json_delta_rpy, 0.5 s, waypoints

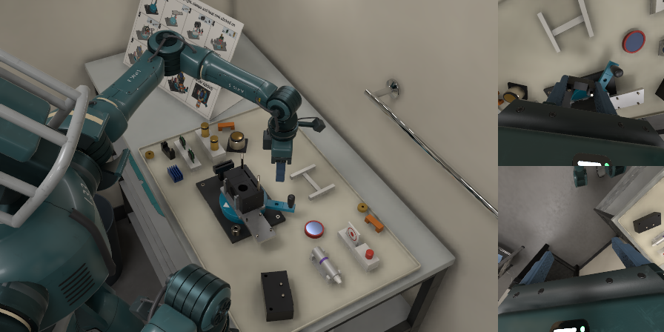R 371 -189 1168, 0 0 -100, 0 100 0, 110. L 434 423 959, 0 0 -100, 5 -100 0, 47. Base. Camera 469 -504 1935, -8 69 -72, 99 12 0

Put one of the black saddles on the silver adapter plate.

{"right": {"position": {"x": 0.1, "y": -0.1, "z": -0.1}}, "left": {"position": {"x": 9.6, "y": -91.9, "z": 25.2}, "rotation": {"roll": -0.2, "pitch": -0.1, "yaw": -38.6}, "grip": 0.34}, "base": {"forward": -0.1, "left": -0.2, "turn_left": 0.0}}
